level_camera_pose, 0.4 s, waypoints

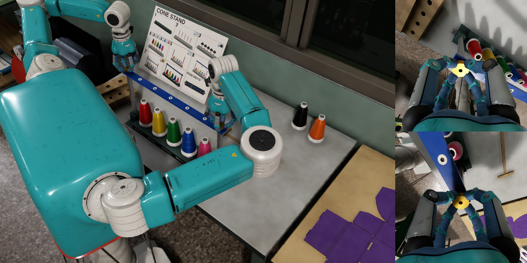R 64 844 838, 0 100 -1, 95 0 -33, 20, tips 0 -17 122, 16 0 122, 0 16 122, -17 0 122. L -267 842 1134, 1 100 0, 82 -1 57, 20, tips 0 16 122, 17 0 122, 0 -17 122, -16 0 122. Base. Camera 1116, -1 72 69, 100 1 0
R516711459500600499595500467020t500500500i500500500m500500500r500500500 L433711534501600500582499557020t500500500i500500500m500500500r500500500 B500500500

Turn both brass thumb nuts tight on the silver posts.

R516711459500600499534499406005t500519488i471500479m500471480r529500479 L433710533501600500596499473005t500481489i475500484m500528482r527500483
